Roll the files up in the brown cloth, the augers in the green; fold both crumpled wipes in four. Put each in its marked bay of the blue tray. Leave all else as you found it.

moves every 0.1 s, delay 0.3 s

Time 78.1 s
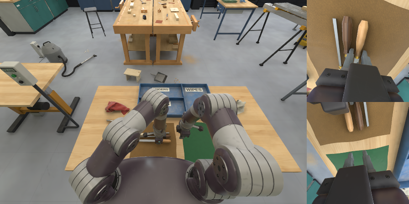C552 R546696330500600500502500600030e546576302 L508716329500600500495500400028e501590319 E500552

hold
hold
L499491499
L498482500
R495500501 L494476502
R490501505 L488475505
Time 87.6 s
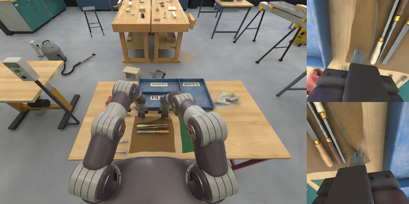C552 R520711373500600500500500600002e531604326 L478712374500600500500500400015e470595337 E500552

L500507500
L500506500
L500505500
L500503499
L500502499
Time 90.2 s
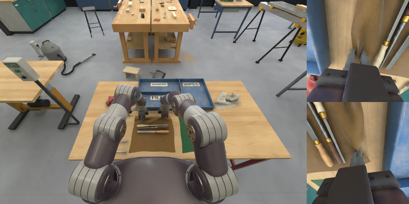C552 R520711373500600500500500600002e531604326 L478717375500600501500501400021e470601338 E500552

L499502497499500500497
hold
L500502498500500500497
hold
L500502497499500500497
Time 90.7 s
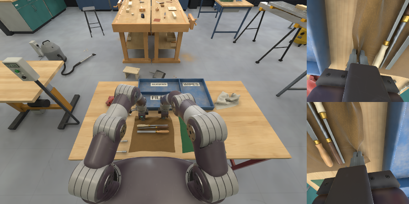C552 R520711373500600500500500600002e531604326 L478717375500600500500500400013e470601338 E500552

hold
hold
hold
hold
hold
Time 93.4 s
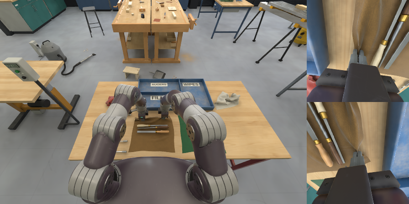C552 R520712373500600500500500600002e531603327 L478717373500600500500500400008e470601338 E500552

R500494490506500501500 L499486488505500499500
R500492487508500502500 L499488487508500498500
R499491486510500503500 L500490485511500497500
R500491486512499503500 L500491485512500497500
R500492485512499503500 L500493486511500498500
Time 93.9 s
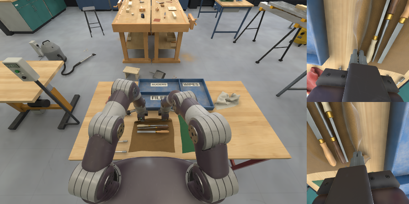C552 R520710369499600506500494600002e531598325 L478710369501600506500506400008e470591335 E500552

R499495485512500503500 L499496485512501498500
R500499485512500502500 L499499485512501498500
R500500485512499501500 L500500485512501499500
R500500484513500501500 L500500485513500499500
R501500485513500501500 L499500485513500499500
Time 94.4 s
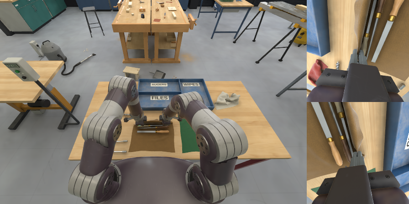C552 R520707361493596528500472596002e532590316 L478707361507596528500528404008e471584331 E500552

R500500485512499501500 L499501485512501499500
R500502484512499501500 L500502485512501499500
R500504484512500501500e498506495 L500504485513500499500e510522494
R500504484512500501500 L499504484513500500500
R499504483513500500500 L499503484512500500500
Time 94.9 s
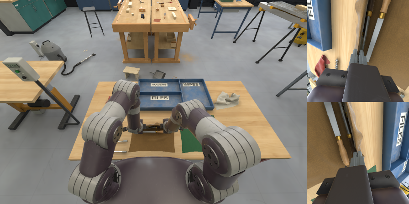C552 R520707354491587549500451587002e532591307 L478707354509587549500549413008e474587329 E500552

R500504483511500500500 L500504484511501500500
R501505484509499501500 L500505484509501500500
R500504487506499501500 L500504487507500499500
R500502490504500500500 L500502490505500499500
R500501494503500500500
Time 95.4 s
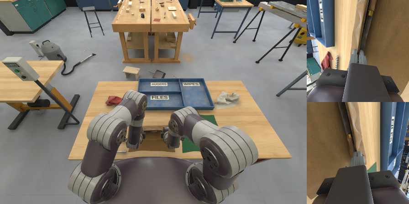C552 R520709345490574566500434575002e528596303 L478709345510574566499566425008e481599326 E500552

Re482505530 L499500498
hold
hold
hold
hold
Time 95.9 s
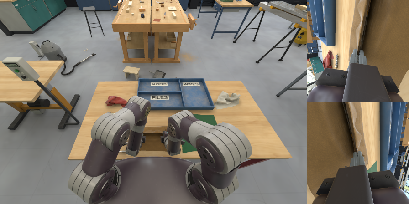C552 R520710342489570570500429571002e526601302 L478710342511570570500571429008e484606324 E500552

hold
R500500498e497500503 L500500498
R500500497e496501504 L500500496
R500501495e496502503 L500501494
R500501493e496503502 L500502494
R500502493e496504503 L499502494
R500503495e496505505 L499503494
R500503496e497505505 L500503495
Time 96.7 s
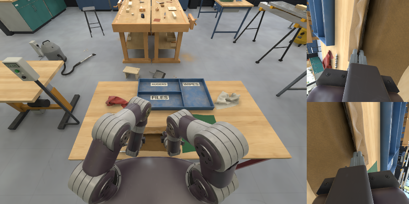C552 R520710341489570570500429571002e525601303 L478710341511570570500571429008e485607324 E500552

R500502496e497504504 L500502497
hold
hold
hold
hold
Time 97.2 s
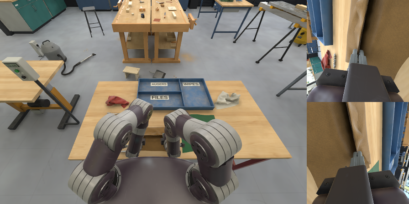C552 R520712339489570570500429571002e522603305 L478712339511570570500571429008e486609323 E500552

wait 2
R500498499499500500522 L500498498500500500516
R500497498e500496503 L500496497499500500500
R500496498499500500500 L500495497498500500500
R500496498498500500500 L500496498
R500496498 L500497499498500500500
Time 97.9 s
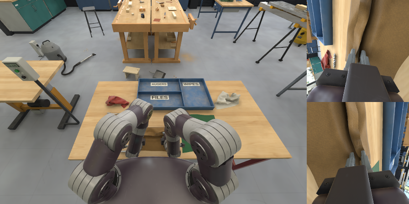C552 R520712338489571570500430571022e522603305 L478712338511571570500570429019e486609323 E500552

R500495498498500500500 L500496499
R499495498 L500495498499500500500
R500496498499500500500 L500496497498500500500
Re500497505
hold
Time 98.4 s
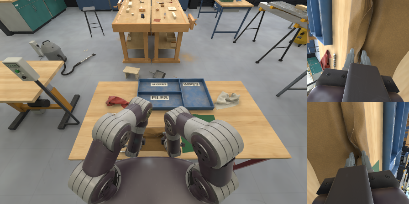C552 R520710338489573567500432574024e523600306 L478710338511573567500568427024e486606323 E500552

L500499500
hold
hold
Re497500508
Re495501512
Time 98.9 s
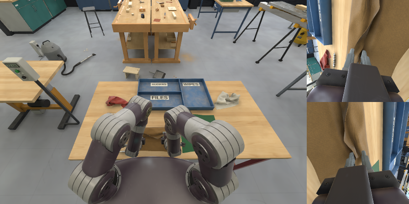C552 R520710338489574567500433574024e523599306 L478710338511574566500567425024e485604323 E500552

R500499499499500500500 L500499499
R500496497498500500500 L500496497499501500500
R500492494497500500500 L500491494497501500500
R499488493494500500500 L500488493494500499500
R499486495491500501500 L500486494491500499500
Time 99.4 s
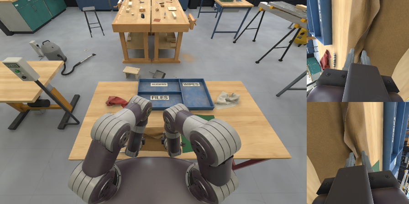C552 R520709337489574566500434575024e522599308 L478710337511574566500566425024e485604323 E500552

R500487499488500500500 L500487498487500500500
R500489503485500500500 L500488503485500500500
R500489505484500500500 L500489505484500500500
R500489505484500499500 L500489504484499500500
R500491506485500498500 L500492505485499502500
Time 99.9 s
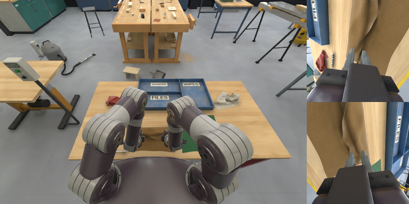C552 R520704336488582556500444583024e524588309 L478704336512582555500556417024e481591324 E500552

R500495507485501496500 L500495506485499503500
R500497508485501495500 L501497508485499504500
R500498508485501496500 L501497508485499504500
R500498507486501496500 L501497507485500504500
R500497506487501496500 L501497506486500504500
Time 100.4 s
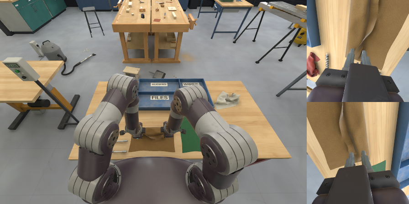C552 R520699339492596527500473596024e529576311 L478699339508596527500527404024e474576324 E500552

R500498505489501496500 L500497505488499503500
R500498504491500497500 L500498503491499503500
R500498502495500498500 L500498501495500502500
hold
R500499499500500500500
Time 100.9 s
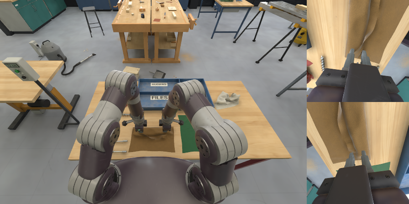C552 R520699343499600503500497600024e528576316 L478698343501600503500503400024e473573325 E500552

hold
R500500499
R500500499500500500540 L500500500500500500540
R500501500499500500540 L500501500500500500540
R500503501499500500540 L500503501499500500540
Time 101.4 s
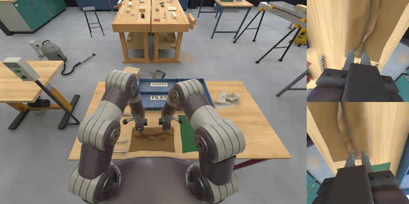C552 R520698343500600500500500600024e528577318 L478698343500600500500500400024e473573326 E500552

R500506501498500500526 L500506502498500500529
R500509502497500500500 L500509502497499500500
R500510503497500500500 L500510503497500500500
R500510503497500500500 L500510503497500500500
R500510503497500500500 L500510503497500499500
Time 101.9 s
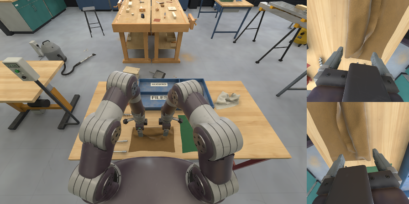C552 R520700344500600497500503600088e528579319 L478700344500600498500498400088e473575327 E500552

R500510503497500500500 L500510502497500499500
R500512502 L500512502498500500500
R500515500 L500515500
R500517499 L500517500
R500517499 L500517500
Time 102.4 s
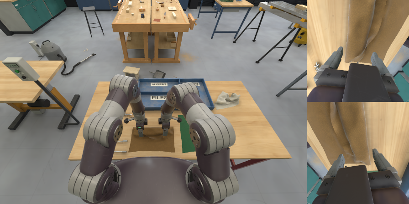C552 R520706346500600491500509600088e528586323 L478706346500600492500492400088e472582330 E500552

R500514499 L500514499
R500510500 L500510499
R500505499 L500505499
hold
L500499499
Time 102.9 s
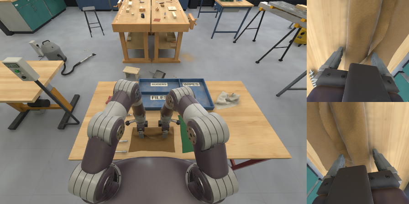C552 R520715346500600491500509600088e527593326 L478715346500600491500491400088e473590333 E500552

hold
R500499499500500500493 L500499499500500500493
R500500499
R500500499500500500493 L500499500500500500493
hold
R500499500500500500493 L500500499500500500493
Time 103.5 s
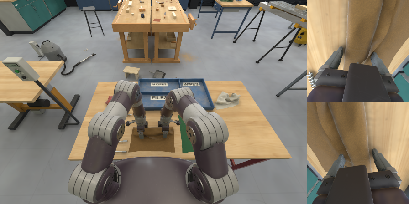C552 R520716346500600491500509600081e527595326 L478716346500600491500491400081e473592333 E500552

hold
R500499499500500500493 L500499499500500500493
hold
R500499499500500500493 L500499499501500500493
hold
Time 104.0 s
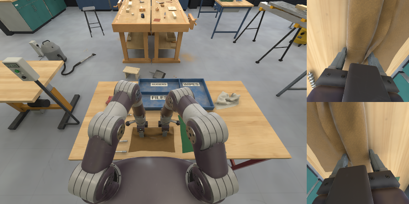C552 R520716346500600491500509600067e527595326 L478716346500600491500491400067e473592333 E500552

R500499499500500500493 L500499499500500500493
hold
R500500499500500500493 L500500499500500500493
hold
R500499499500501500493 L500499499500500500493
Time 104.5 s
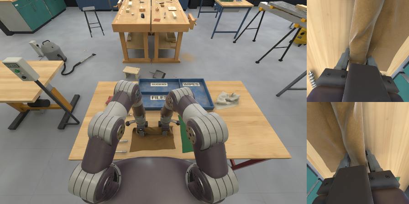C552 R520716346500600491500509600047e527595326 L478716346500600492500492400047e473592334 E500552

hold
R500499500500500500493 L500499499500500500493
hold
R500499501 L500499498500500500493
hold
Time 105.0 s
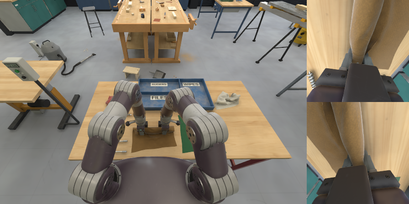C552 R520716346500600491500509600034e527595326 L478716346500600491500491400033e473592333 E500552

R500499501501501500493 L500500497499501500493
hold
hold
R500500501
L499501497
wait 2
R500500501 L500501497
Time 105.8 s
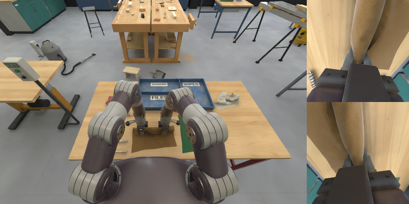C552 R520716346500600491499509600032e527595326 L478716347500600492501492400028e473592333 E500552

hold
hold
hold
R500499501504502501490 L500500498503501500490
R500498501508502501500 L500499498506501499500
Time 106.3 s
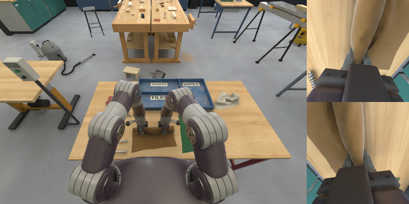C552 R520717346500600491499509600032e527595327 L478716347500600492501492400028e473592334 E500552

R500498502511502502500 L500498497509501499500
R500497502513502502500 L499497497512501499500
R499497502513502503500 L499497498512501498500
R499498502512501503500 L499498497511502497500
R500498502512501503500 L499499497510502497500
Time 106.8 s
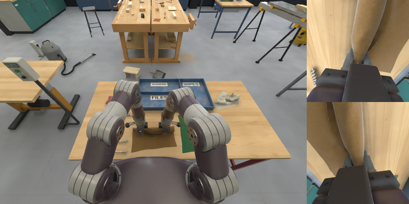C552 R520716346498600502499498600032e527593325 L478716347502600503501503400027e474590332 E500552

R500498502513501504500 L499499498511502497500
R500498502515501505500 L498498498513502497500
R500497503516501504500e500504497 L499498497514502498500
R500496503517501503500 L499497497515501499500
R500497502517501502500 L499497497515501500500
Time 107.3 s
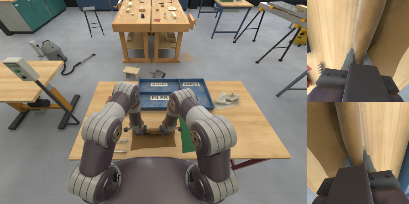C552 R520715346493597523499477597032e528591321 L478715348508597525501525403027e473590330 E500552

R500496503517502501500 L499498498516501500500
R500496503518502501500 L499498499516501501500
R500497502518501501500 L499498499516501501500
R500496502517501501500 L499498498516501501500
R500496501517501501500 L499498499516500501500
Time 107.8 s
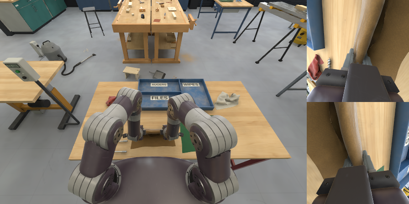C552 R520714347490588547499453588031e526595319 L478714348511586549501549413027e476596328 E500552

R500496501517501501500 L499498499516500501500
R500496501517501502500 L499497499516500501500
R500497501515501502500 L498497498514500501500
R500497500512501501500 L499498498511500501500e495511471
R500498499507501501500 L499499498507500501500
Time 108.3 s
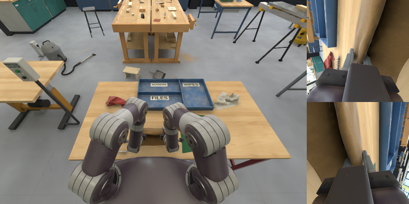C552 R520713348490567573499426568031e522605314 L478713348511567574501574433026e481607324 E500552

R500498499503501502500 Le483496466
L499500499
hold
hold
hold
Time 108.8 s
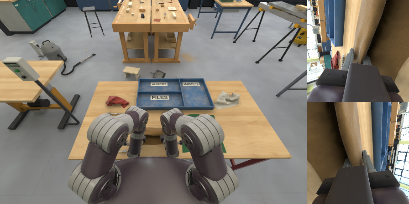C552 R520711348490556582498417556031e520611312 L478710348511556582500583444026e481612316 E500552

hold
R500498500501501502515 L499500499500500501518
R500497501 L499499499
R500499499499501501500 L499499499
R500501501 L500499502
